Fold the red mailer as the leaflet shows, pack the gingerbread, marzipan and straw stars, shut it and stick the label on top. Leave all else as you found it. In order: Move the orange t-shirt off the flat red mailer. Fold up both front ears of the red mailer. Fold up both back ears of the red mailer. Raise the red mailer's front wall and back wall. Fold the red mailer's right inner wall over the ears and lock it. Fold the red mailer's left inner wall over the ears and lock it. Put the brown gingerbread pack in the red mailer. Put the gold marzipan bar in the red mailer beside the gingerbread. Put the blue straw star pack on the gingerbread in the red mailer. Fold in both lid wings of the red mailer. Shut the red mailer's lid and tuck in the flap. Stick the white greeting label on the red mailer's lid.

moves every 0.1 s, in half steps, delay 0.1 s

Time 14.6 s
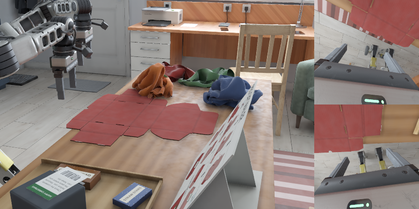C520 R421596540500600500491500400110e397551473 L421588614500600500491500400110e373543667

hold
R500496500 L500496500
R500486500e500486500 L500486500e500486500
R500472500e500470500 L500472500e500470500
R500458500e500458500 L500458500e500458500
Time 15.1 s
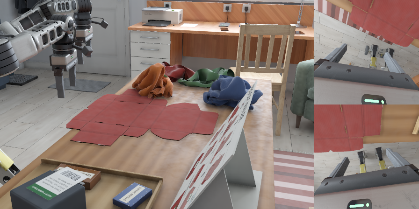C520 R421593540500600500491500400110e397550473 L422585614500600500491500400110e373542667

R500450500e500454500 L500450500e501454498
R500446500e499452502 L500446500e501454498
R500452500e499456502 L500452500e500456500
R500458500e500458500 L500458500e500458500
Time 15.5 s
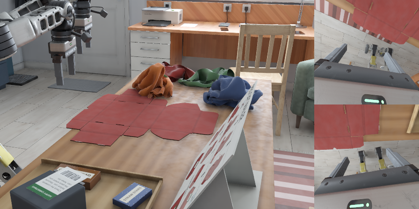C520 R421583540500600500491500400110e397540473 L422574614500600500491500400110e373533667

R500462500e500460500 L500462500e500458500
R500462500e500460500 L500462500e500460500
R500462500e500460500 L500460500e500460500
R500460500e500460500 L500458500e500460500
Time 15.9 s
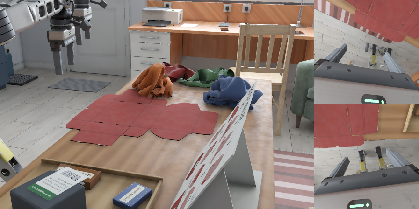C520 R421574540500600500491500400110e397532473 L422566614500600500491500400110e373524667

R500460500e500460500 L500460500e500460500
R500458500e500460500 L500460500e500460500
R500462500e500460500 L500462500e500460500
R500470500e501466498 L500470500e501464503
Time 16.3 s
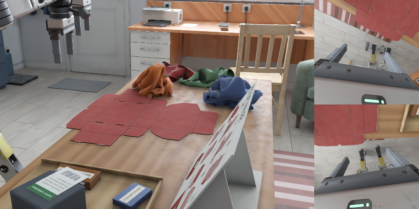C520 R421565540500600500491500400110e397523473 L422557614500600500491500400110e373515667

R500484500e501478498 L500486500e501476503
hold
L500500500
hold
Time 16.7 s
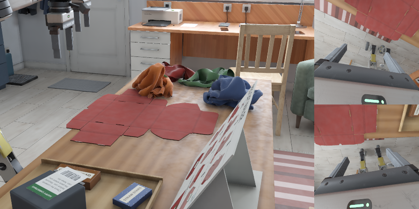C520 R421563540500600500491500400110e397518473 L421555614500600500491500400110e373510667

hold
hold
B505500501
B517500505
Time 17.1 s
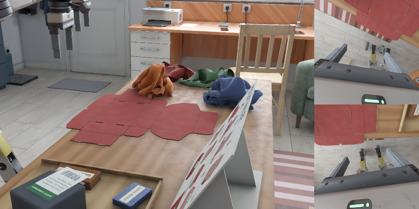C520 R421562540500600500491500400110e397518473 L421554614500600500491500400110e373510667

B533500509
B546501513
B554501515
B555501516
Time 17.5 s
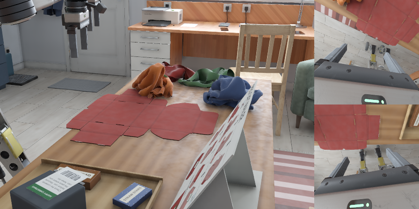C520 R436562542500600500494500400110e411518473 L435554616500600500494500400110e383510667

B550500514
B540500511
B525500507
hold
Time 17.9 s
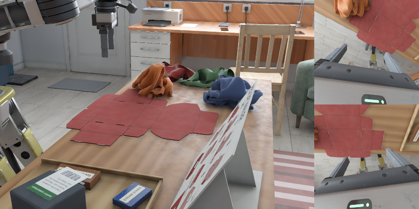C520 R457563545500600500498500400110e436518476 L453554619500600500498500400110e399510668

hold
hold
hold
hold
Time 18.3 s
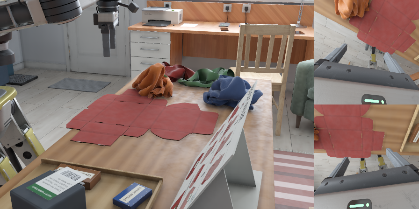C520 R456562545500600500499500400110e438518476 L452554619500600500498500400110e401510668

hold
hold
R502516508500488500500 L507518500503516502500
R503534517501476498500 L517536499507530504495
R504542519501472498500 L520544499507536507500
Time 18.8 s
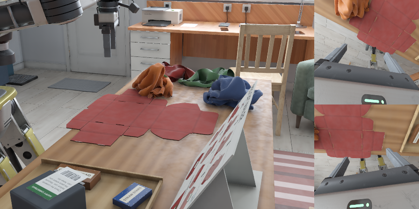C520 R457563546500600500502500400110e438519477 L453555619500600501494501400110e401510668

R502540518501472498497 L520542499507536504500
R502538518502474497500 L518542498507536504500
R501538520502472497500 L518542498507536504495
R504538519501472498500 L520542499507536504500
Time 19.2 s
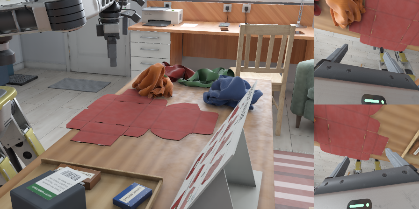C520 R458572550502600501522501402107e440524479 L457565619496600507468505406105e407512665

R504540519501472498500 L520542499507536504500e525502483
R502540518503474499500 L519542500508536505500
R502538518501474498500 L520540499508536505496
R504538519502472497500 L518542498507536504500
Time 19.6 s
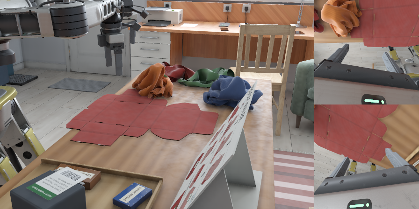C520 R458581554502600503542502409107e441529482 L462574619495599513443508418100e413513662

R503538521502472497497 L520542499507536504497
R501540520501472498500 L520542499507536504500
R502540518501472498500 L520542499507536504500
R504540519501472498500 L517542499507536504500
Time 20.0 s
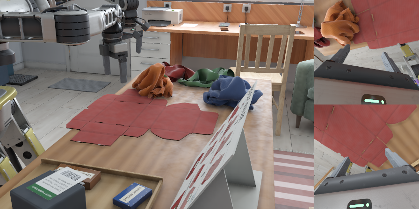C520 R459589558503600504560502420104e442533486 L466583618496598520423509437093e419515658

R502538518501474498500e500514514 L517542499507536504497e523510479
R502538518502474497500 L520542499507534504500e520506480
R502538518502472497500 L520542499507536504500
R504538519503472499500 L520540499507536504500
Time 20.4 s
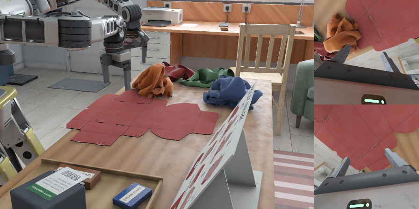C520 R459597563504600506575501434104e442537489 L470592618498597526409509460090e423518654

R504538519503472499500 L517542499508536505500
R502540518501474498500 L518542498507536504500
R502540518502474497500 L520542499507536504500
R503540517502472497500 L520540499507536504500
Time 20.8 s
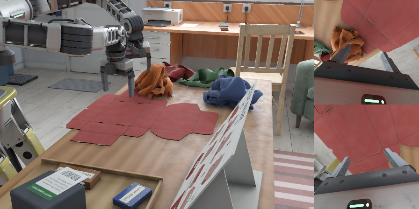C520 R460606567503600508587501451104e442542493 L474601618502595531401506486090e428522650

R503542514501472498500 L520540499507536504500
R501544513501476498500 L520542499507536504500
R501548513501482498500 L519544500507534504500
R501550510501490498500e495522516 L524552504505526503500
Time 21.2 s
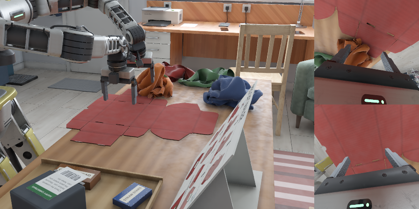C520 R461615570503599510595500469104e441548496 L478610618507594535401502514090e431526646

R502552508e495520516 L528560511503516502500e513544484
R502548504e496510509 L528558519e508548488
R501540503e493524507 L525552524
R500530500e494522506 L520538520
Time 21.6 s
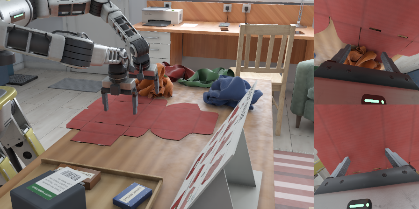C520 R461626572503599510596500473104e440552499 L484622620509593536404499527090e434534643

R498524499 L513528516
R500512500 L508514510
L504506505
hold
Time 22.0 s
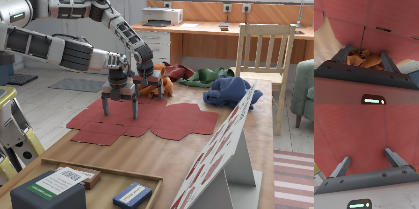C520 R461630572503599510596500473104e439555500 L487628624510593536404500527090e434538642

hold
hold
hold
R500510500
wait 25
R497510483
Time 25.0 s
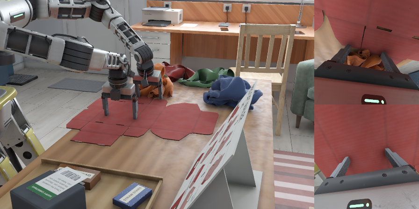C520 R461630572503599510596500473104e439555500 L487628624510593536404500527090e434538642

R493510467
R489510447
R487510439
R490510436
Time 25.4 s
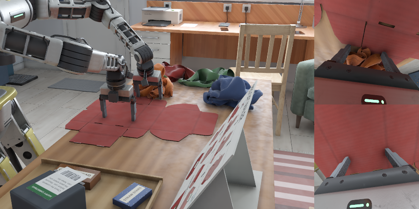C520 R459630566503599511596500473104e439554494 L487629624510593536404500527090e434538642

R492510435
R498510437
R504510436
R513510439
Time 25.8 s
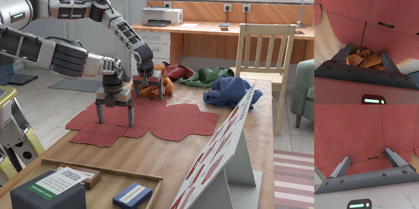C520 R458630554504599512596500473104e439554482 L487628624510593536404500526090e434538642

R518510440e494490465
R520510448
R517510459
R512510474
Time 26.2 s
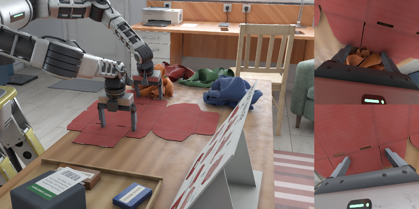C520 R462630544503599512596500474104e437552474 L487628623510593536404500526090e434538642

hold
hold
R502510489
R502506489 L499498497
R503494492 L494484477
